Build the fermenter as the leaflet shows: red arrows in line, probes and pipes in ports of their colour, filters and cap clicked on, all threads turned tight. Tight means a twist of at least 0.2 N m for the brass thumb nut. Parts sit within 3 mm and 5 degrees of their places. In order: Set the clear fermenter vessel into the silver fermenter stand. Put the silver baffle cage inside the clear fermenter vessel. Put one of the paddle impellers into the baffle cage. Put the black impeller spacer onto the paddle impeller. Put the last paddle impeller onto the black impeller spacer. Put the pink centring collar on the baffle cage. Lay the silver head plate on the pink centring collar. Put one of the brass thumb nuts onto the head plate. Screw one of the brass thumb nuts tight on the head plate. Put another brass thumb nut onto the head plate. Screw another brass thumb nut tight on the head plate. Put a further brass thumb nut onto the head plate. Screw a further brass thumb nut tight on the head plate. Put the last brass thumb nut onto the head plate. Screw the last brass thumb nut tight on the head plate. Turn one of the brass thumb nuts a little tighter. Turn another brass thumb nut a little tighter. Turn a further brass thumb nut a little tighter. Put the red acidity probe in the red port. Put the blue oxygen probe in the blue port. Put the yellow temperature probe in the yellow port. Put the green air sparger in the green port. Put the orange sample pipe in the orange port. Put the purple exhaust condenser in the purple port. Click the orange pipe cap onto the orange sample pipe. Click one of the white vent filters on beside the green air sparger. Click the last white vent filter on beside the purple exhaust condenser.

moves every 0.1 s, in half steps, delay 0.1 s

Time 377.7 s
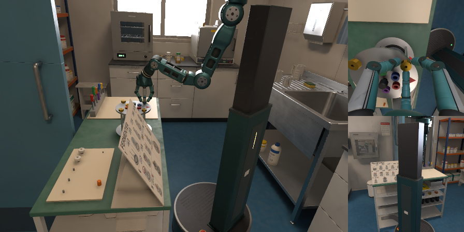C525 R463618555500600500592500462025t500479653i519511652m482510653e543579542

Rt500500499i496498500m501500499
Rt500503499i499499500m503499499
Rt500513494i487492493m515491492
Rt500523489i476486484m526485483
Rt500521489
hold
R501500498500518500500
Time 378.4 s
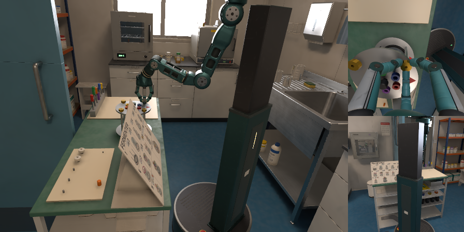C525 R463618555500600500592500462019t500483652i516509652m484509652e543579542

R503500499500554500500
R501500498498582499500t500521489i476486485m526485483
R501500498500592500500t500523487i473485482m529483480
R501498498500594500500t500526485i471483478m532481476
R501498498500594500500t500527484i469483477m533481475
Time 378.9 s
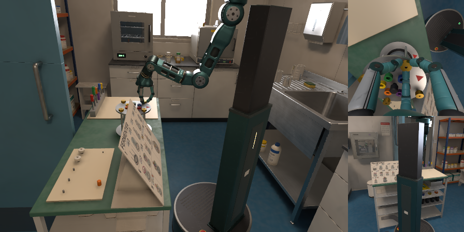C525 R463618555500600500565500424019t500483652i515509652m484509652e538577540

R501498498501596498500
R499498497501596498500t500526484
R499498497501576498500
R498498499500542500500
hold
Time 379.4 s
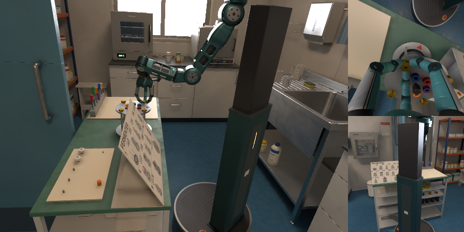C525 R463618554500600500490500400019t500482652i515509651m484509652e526572538

hold
hold
Rt500515493i484491491m517490490
Rt500501500i499500500m501500500
Rt500499500i501500500m499500500
Rt500499500i501501500m499501500
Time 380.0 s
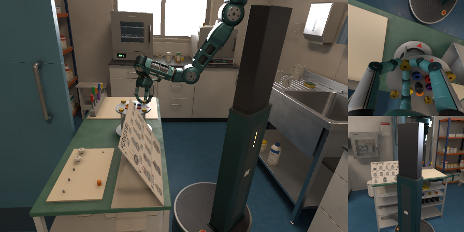C525 R463618554500600500488500401021t500480653i516509652m484509653e526571538

Rt500498499i501500499m499501499
Rt500498499i501501499m499501499
Rt500496500i504503500m496503500
Ri505503500m495503500
Ri504502501m496502500
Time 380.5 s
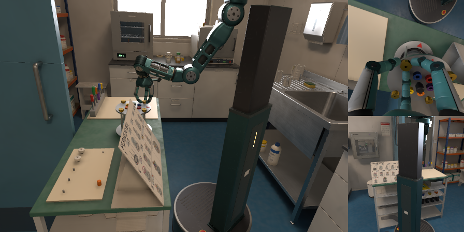C525 R463618555500600500487500401031t500476653i520512652m479512652e526571538

Rt500499500m499501500
R500500500500480500500
R500500500500446500500
R503500499500420500500
R503500499500410500500
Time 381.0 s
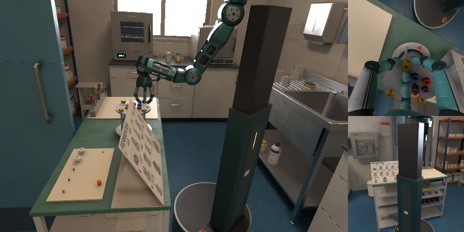C525 R463618554500600500519500402034t500475653i522513653m478513652e531574538

R502500501500408500500
R499500502499406502500
R499500502499406502500
R500500500499408502500
R500500500501428503500
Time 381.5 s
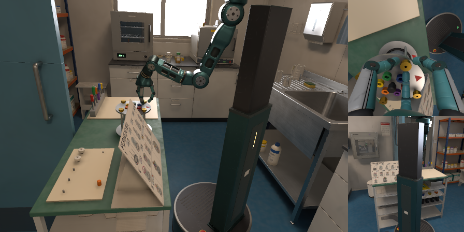C525 R463618554501600500585499447034t500475653i523513653m478513652e541578541

R499500502501462503500
hold
hold
hold
Rt500505500i496497500m504498500
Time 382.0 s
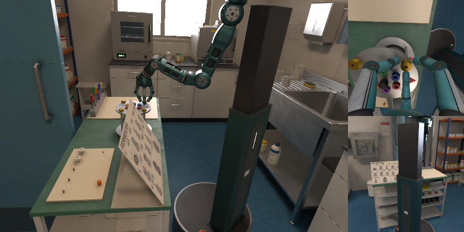C525 R463618555499600500592501462034t500475653i523513653m478513652e543579542

hold
Rt500506500i495497500m504498500
Rt500505500i495497500m504498500
Rt500506500i495497500m504498500
Rt500500499i499500500m502499500
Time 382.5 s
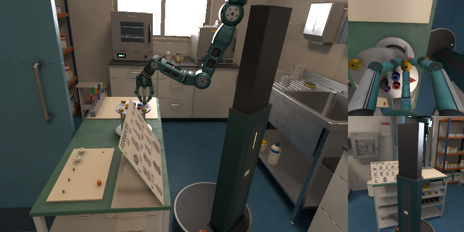C525 R463618555499600500592501462023t500481654i517510653m482510653e543579542

Rt500511494i487492492m513493493
Rt500521488i475485483m525486484
Rt500528483i467481474m532481475
R502498501t500527484i468481475m531482476
R502498501500522500500
R504498501501564498500m530483477
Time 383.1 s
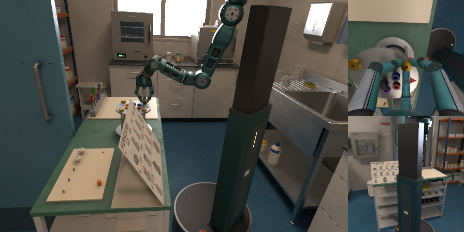C525 R463618555500600500592500461019t500483652i516509652m485509651e542579541

R502498501500574500500t500526485
R503498499500546500500
Rt500524486i470483477
hold
hold
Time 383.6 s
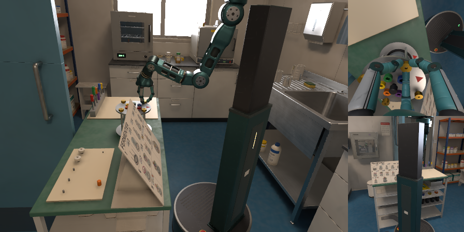C525 R463619555500600500572500431018t500484651i514508651m482510652e540578540

R499498496500530500500
R499498496500554500500
R499498496500548500500
hold
Ri470484478m533481476
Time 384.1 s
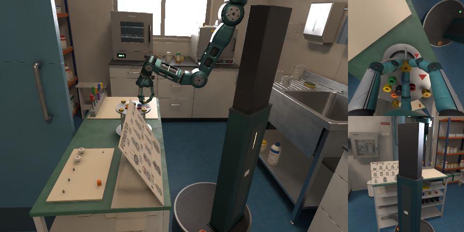C525 R463619555500600500554500416018t500484651i514508651m482510652e537577539

Ri470484478
R501500498500500500500i470484478
Ri470485478
Ri470485478
Ri470485478
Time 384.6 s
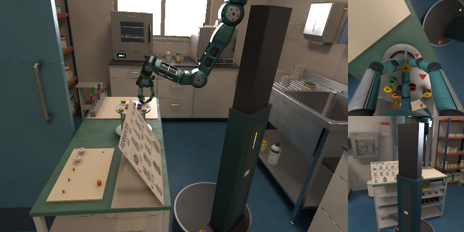C525 R463619555500600500554500416018t500484651i514508651m482510652e537577539

R500500500500500500500i470485478
Ri470485478m534480475
Ri470486478
Rt499524486i470486478
Rt499523487i471486480m532481477
Rt500511495i485493492m517490491
Rt500499500i499500500m501500500
Ri501500500m499500500
Rt500499500i501501500m499500500
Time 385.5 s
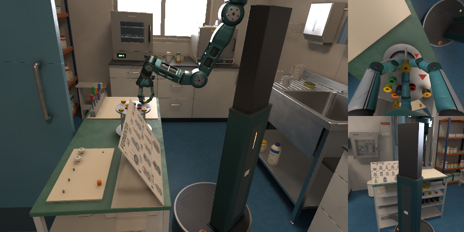C525 R463618555500600500555500416021t500483652i515508652m480511653e537577540

Rt500499499i502501499m499500499
Rt500498499i502501499m499501499
Rt500497500
Rt500498500i501501500
Rt500498500i502501500
Rt500498501i502501501m501499501
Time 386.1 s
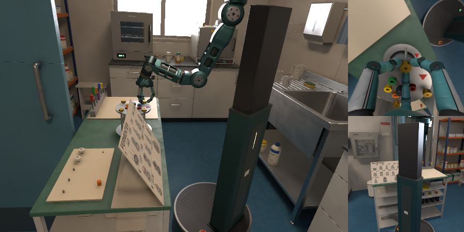C525 R463619555500600500554500416028t500478651i518511651m479512652e537577539

Rt500498501i502501501
Rt500498501i502501501
Ri502501501m500500499
R499484497500504500500t500498500m499500499
R498462495m499500500
R486452485500494500500
R473460473500478500500
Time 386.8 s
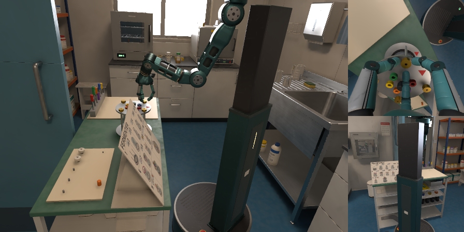C525 R462613554500600500554500416032t500475652i521512653m479512652e535576539

R462472463500466500500
R458482457500460500500
R455490454500460500500i501501500
R456494452500460500500
R456496450498460499500
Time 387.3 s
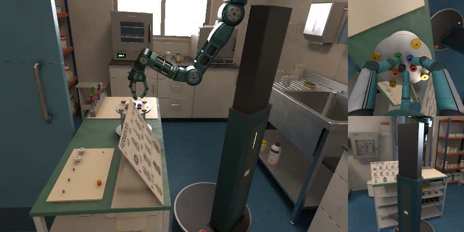C525 R453608544500600501576500435033t500475652i521512653m479512652e529573537

R459498449497458501500
R459498447499458502500
R460498445499460502500
R460500445499460502500
R461504443499460502500
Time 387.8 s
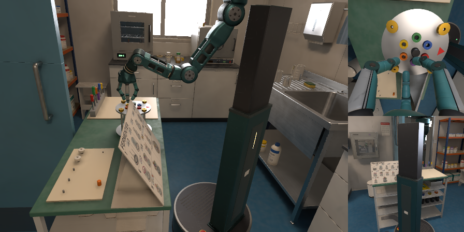C525 R442608531500600500594500466033t500475652i522512653m479512652e522569533

R467512450500466500500
R476520461500474500500
R487518478497486501500
R495510490497494501500
hold
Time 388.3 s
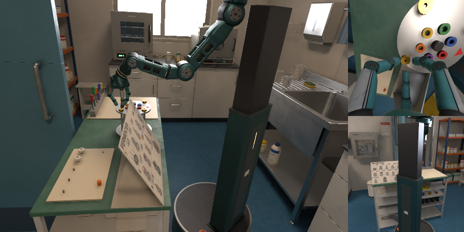C525 R436611521500600500599500489033t500475652i522512653m479512652e517565530

hold
R502502501
R501514503
R501526503
R501534503
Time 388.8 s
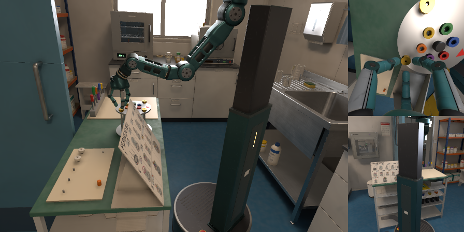C525 R436614521500600500599500489033t500475652i522512653m479512652e518566530

R501532503
R500520500
hold
R500500500
hold
hold
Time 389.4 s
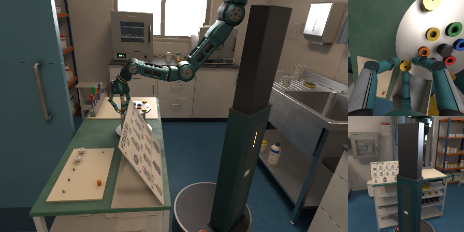C525 R436618521500600500599500489033t500475652i522512653m479512652e519566531

hold
Rt500504500i495497500m504497500
hold
Rt500504500m504497500
Rt500504500i495497500m505497500
Rt500499500i495497500m505497500
Rt500501500i498499499m502499499
Rt500511495i487492492m514492492
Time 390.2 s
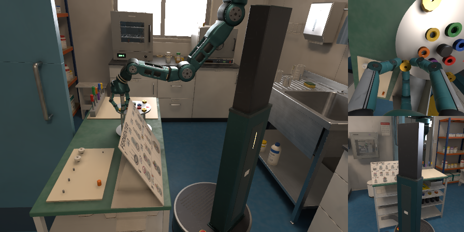C525 R436618521500600500599500489023t500478653i516509654m483510654e518566531

Rt500522489i475486482m525485482
Rt500528484i468481474m533481474
Rt500526485i469482476m532481475
R501498498500520500500
R501498498500556500500
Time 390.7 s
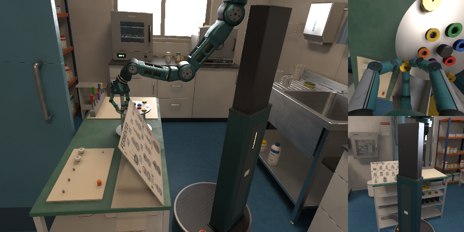C525 R436619521500600500599500485019t500482651i514508651m484509652e518566530

R501498498500586500500
R501498498502596501500
R501498498502598501500
R500498500500598500500
R498498499501598498500
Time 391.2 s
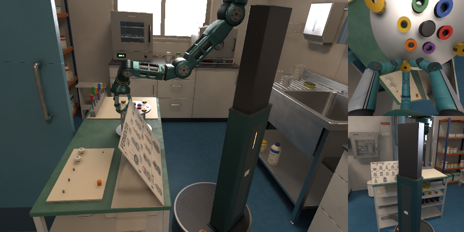C525 R436619521499600500565500424019t500482651i514508651m484509652e513561525

R498498499501596498500
R498496499503578499500
R499496502502544501500
hold
R499496502500504500500
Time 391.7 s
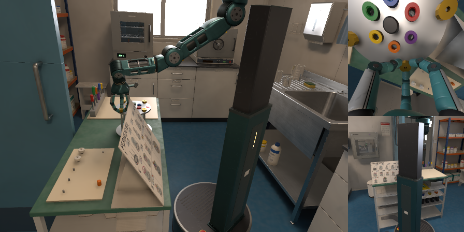C525 R436619521500600500511500401019t500482651i514508651m484509652e501546520

hold
hold
Rt500514493i482490489m520488488
Rt500501499i498499499m502499499
Rt500499500i501500500m499500500
Rt500499500i501501500m499501500
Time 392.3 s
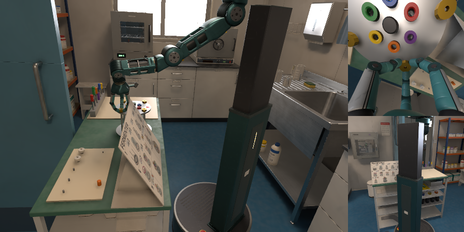C525 R436618521500600500511500401022t500480652i516509652m483510653e500546520

Rt500499500i501500500m499501500
Rt500498500i501501500m499501500
Rt500497500i502501499m498501499
Rt500499500
hold
Rt500499500i502501500m498501500
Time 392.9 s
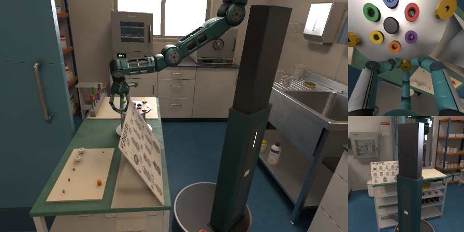C525 R436618521500600500510500400028t500477652i519511652m480511652e500545520

R500502500500484500500i502501501
R500502500500450500500t500498501i502501501
R502502501500422500500t500498501
R502500501500408500500i501501500
R502498501500404500500
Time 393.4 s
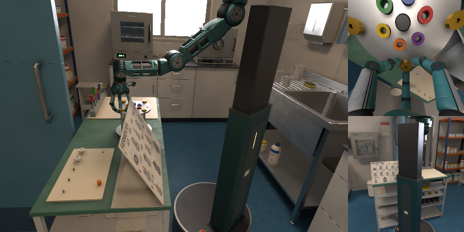C525 R436618521500600500546500411032t500475653i521512652m479512652e509557523

R501500503500402500500
R501500503500404500500
R499500502499404502500
R499500502499418502500
R499500502499452502500
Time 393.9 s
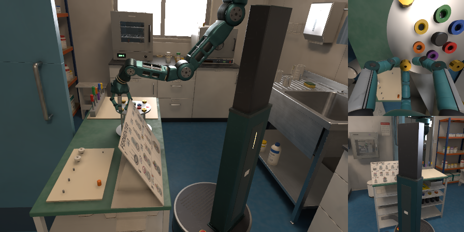C525 R436618521500600500595500468033t500475653i522513652m479512652e517565529

hold
hold
Rt500502500i499499500
Rt500505500i496498500m503498500
Rt500505500
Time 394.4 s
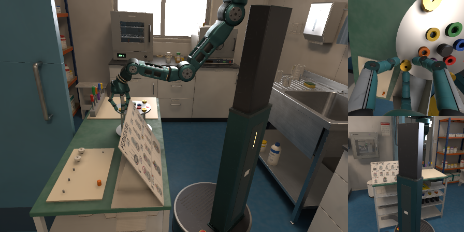C525 R436618521499600500599501489033t500475653i522512652m479512652e519566530

R502500501t500505500i496498500m503498500
Rt500505500i496498500m504498500
Rt500501499i496498500
Rt500500499i496498500m499500500
Rt500510496i490494495m510494495
Rt500521490i479488486m522487487
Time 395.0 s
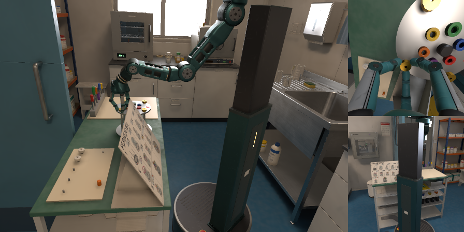C525 R436618521499600500599501489022t500480653i516509653m482510652e519566531

Rt500522489i477487484m524486485
Ri478487485
R500500500500518500500t500522489i477487485m524486485
R500500500500542500500t500525487i474485482m526484482
R500500500501556498500t500527485i471483479m529483479
R502500501501560498500t500528483i470482476m530482477
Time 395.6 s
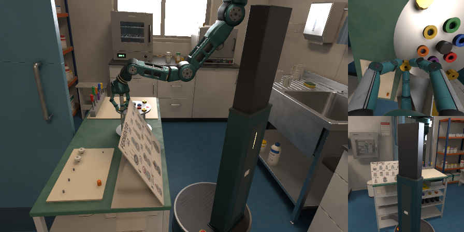C525 R436618521499600500596501471019t500483652i515509652m484509651e517565529

R504500501500544500500t500526484i468481475
Ri468481475m529483478
hold
R506498500501502498500
hold
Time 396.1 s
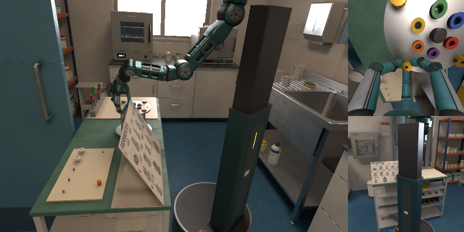C525 R435618521499600500586501450019t500484652i516509652m485509651e516563527

hold
R506498500500538500500
R506498500500570500500
R506498500500560500500
hold
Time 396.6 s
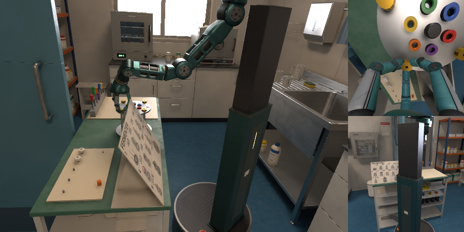C525 R435618521499600500569501428019t500484652i516509652m485509651e512560525

R504498499
hold
hold
R505500498500534500500
R507498498500560500500
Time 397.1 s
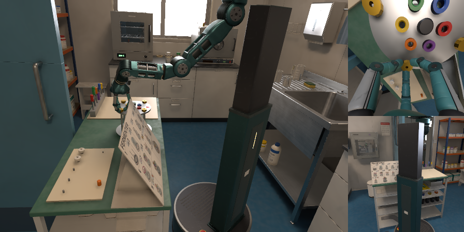C525 R435618521499600500565501424019t500484652i516509652m484509651e510558524

R504498499500550500500
R503498497
Rt500523487m532483478
hold
R500500500500500500500
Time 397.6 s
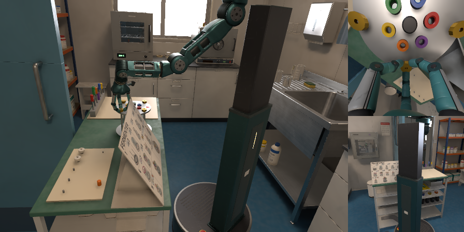C525 R436618522499600501542501409018t500485651i514508651m482510651e507555523

hold
Rm533483478
Ri470483476m533482477
Rt500520489i474485481m529485482
Rt500509496i488493493m513493494
Rt500499500i500500501m500500501
Rt500499500i501500500m499500500
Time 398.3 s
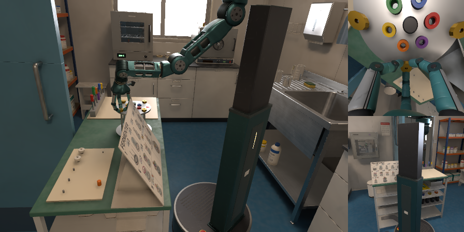C525 R436618522499600501543501410019t500484651i514508651m482511652e508555523

Rt500498500i501501500m499501500
Rt500498499i501501499m499501499
Rt500498499i502501499m498501499
hold
Rt500499500m499500500
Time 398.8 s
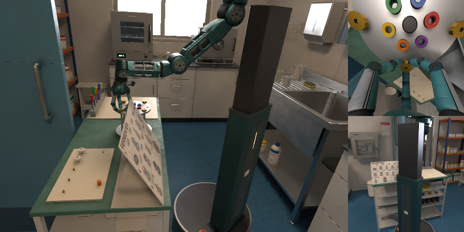C525 R436618522499600501542501409026t500481651i517510651m479512652e507555523

Rt500498500i501501500m501499500
R500500500t500497501i502501501m502499501
Ri502501501m501499501
Rt500498501i502501501
R500498500t500498501i502501501m499501500
R501482498498502499500
R503462497498500499500t500498500
R513456498500488500500t500499500
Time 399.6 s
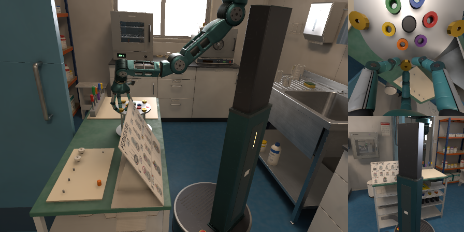C525 R436615521499600500542500409032t500476652i521512653m479512652e508555523

R527464501501474498500
R537478503501466498500
R540490506500462500500
R541498504500460500500
R540498506500458500500
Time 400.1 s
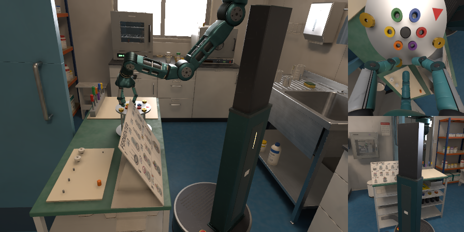C525 R444610522500600500563500422032t500475652i521512653m479512652e516563525

R539496503500460500500
R539496503500460500500
R541496504498460499500
R540498506498460499500
R540498506500460500500
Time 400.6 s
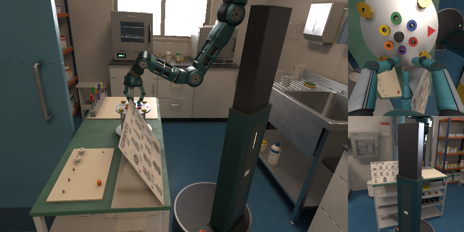C525 R455608523499600500588500453032t500475652i521512653m479512652e531573530

R541498504501460498500
R539500503501462498500
R537504503500462500500
R533512503500468500500
R525518502498476499500
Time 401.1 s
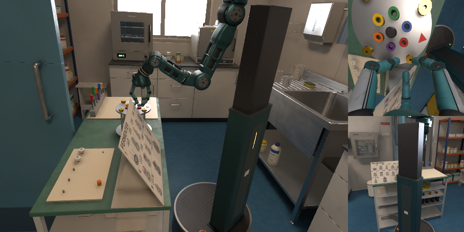C525 R464609524499600501598501482032t500475652i521512653m479512652e539577533

R512514502498488499500
hold
R500502500500500500500
hold
hold
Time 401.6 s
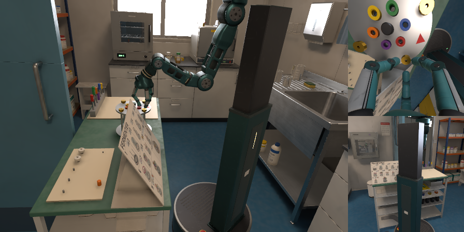C525 R466611524500600500599500490032t500475652i521512653m479512652e544579534

R502512501
R502526501
R502534501
R498532499
R498522499
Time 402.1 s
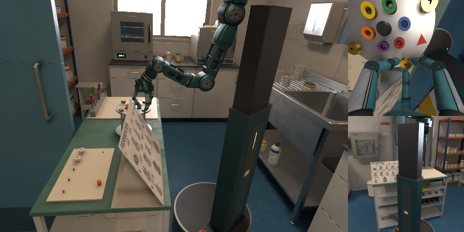C525 R466616524500600500599500490032t500475652i521512653m479512652e545579535

hold
hold
hold
Rt500504500i496497500m503498500
Rt500505500i495497500m504498500
Rt500505500i495497500m504498500
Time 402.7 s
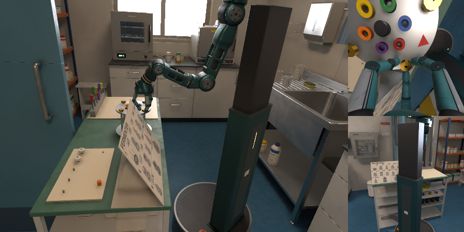C525 R466618524500600500599500490027t500478652i518510653m481511652e546579535

Rt500505500i495497499m504498500
Rt500499500i499499499m504498500
Rt500501500i498499499m501500500
Rt500510495i487493493m511494494
Rt500520491i476486486m521488487
R500500500500514500500t500521489i474485483m523487485
R502500501500548500500
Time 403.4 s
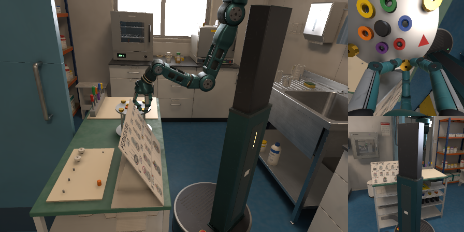C525 R466618524500600500599500490020t500481652i516509652m484509652e546579535

R502500501500580500500t500519490
R502498501501594498500t500520489i474485482m524486484
R502498501501596498500t500523487i471483479m527485481
R502498501500596500500t500525485i468481476m529483478
R503498499500598500500t500526485i467481475m531482477
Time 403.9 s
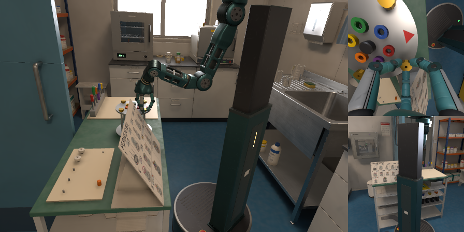C525 R466618524500600500568500427019t500482652i515509652m484509651e538577530

R503498499501598498500t500523487i470482478m528484480
R503498499501582498500t500521489i473484481m525486483
R503498499500546500500i472484481
R503498499500516500500t500520490i474485483m523487485
Rt500522488i471483480m526485482
